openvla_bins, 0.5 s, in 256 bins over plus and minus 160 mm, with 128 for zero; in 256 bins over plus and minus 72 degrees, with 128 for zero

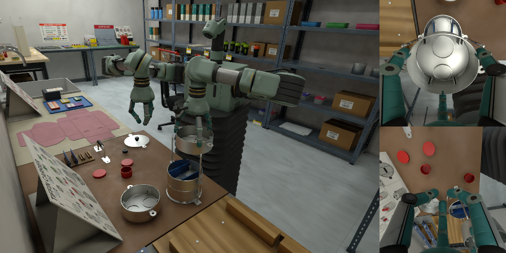R -191 -25 930, -4 90 43, 100 6 -3, 20, tips 0 -18 147, 15 9 147, -15 9 146. L 20 26 848, -4 90 44, -94 -18 29, 135, tips 0 76 148, 65 -37 148, -65 -37 148. Base. Camera 1499, 4 -90 -43

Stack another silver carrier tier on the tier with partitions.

128 128 128 128 128 128 36 128 128 128 128 128 128 128 128 128 109 143 118 128 128 128 215 128 128 128 128 128 128 128 128 128 128 128 128
